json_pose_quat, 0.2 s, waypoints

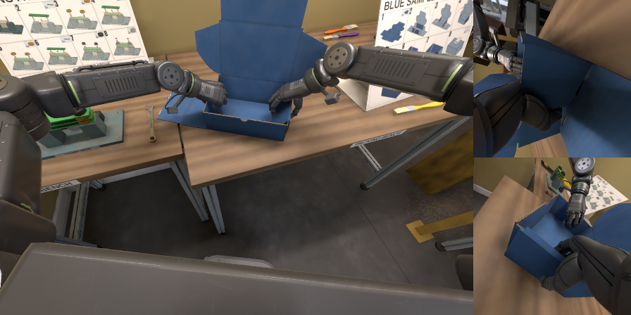R 565 -95 40, 0 0 -100, 15 99 0, 39, tips 13 18 104, 18 69 105, 3 71 105, -10 71 102, -23 67 92. L 608 116 25, 59 -8 -80, 14 99 0, 0, tips 15 -30 102, 18 -39 105, 6 -39 103, -10 -38 101, -23 -39 91. Base. Head 6 57. Camera 120 7 466, 54 5 -84, 10 -99 0
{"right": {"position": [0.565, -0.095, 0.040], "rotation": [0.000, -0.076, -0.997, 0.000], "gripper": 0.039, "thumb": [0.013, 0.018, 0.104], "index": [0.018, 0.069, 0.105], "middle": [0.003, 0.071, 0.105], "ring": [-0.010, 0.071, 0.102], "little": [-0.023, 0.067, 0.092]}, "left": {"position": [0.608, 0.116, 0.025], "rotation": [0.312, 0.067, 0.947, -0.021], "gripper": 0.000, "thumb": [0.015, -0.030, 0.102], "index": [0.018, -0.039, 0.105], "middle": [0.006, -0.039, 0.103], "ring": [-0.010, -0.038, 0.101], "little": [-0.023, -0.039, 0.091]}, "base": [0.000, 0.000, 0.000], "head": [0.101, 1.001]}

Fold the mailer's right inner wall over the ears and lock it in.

{"right": {"position": [0.565, -0.100, 0.033], "rotation": [0.001, -0.076, -0.997, 0.002], "gripper": 0.023, "thumb": [0.013, 0.020, 0.103], "index": [0.018, 0.063, 0.105], "middle": [0.003, 0.069, 0.105], "little": [-0.023, 0.065, 0.092]}, "left": {"position": [0.610, 0.117, 0.018], "rotation": [0.326, 0.066, 0.943, -0.023], "thumb": [0.017, -0.057, 0.088], "index": [0.014, -0.021, 0.094], "middle": [0.005, -0.034, 0.100], "ring": [-0.009, -0.036, 0.100]}}
